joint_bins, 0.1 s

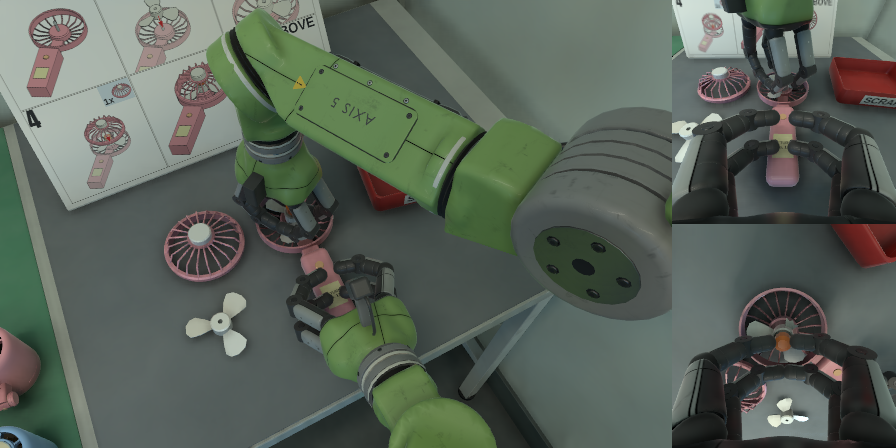R joints -10 5 29 52 147 104 -42, 514 -118 29, 1 -1 -100, -94 -35 0, 12, tips 18 -15 130, 18 14 131, -18 6 129, -18 -6 129. L joints -65 -18 20 67 93 51 -10, 408 -103 44, 86 -26 -44, -29 -96 0, 8, tips 18 12 130, 18 -12 131, -18 -12 131, -18 12 131. Torso joints 839. Base. Camera 187 67 604, 41 -34 -85, -64 -77 -1

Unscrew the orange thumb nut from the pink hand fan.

130 126 132 125 128 129 82 0 128 128 128 128 128 128 128 128 128 128 128 128 128 128 128 128 128 128 128 15 128 128 128 128 128 128 128 128 128 128 128 128 128 128 128 128
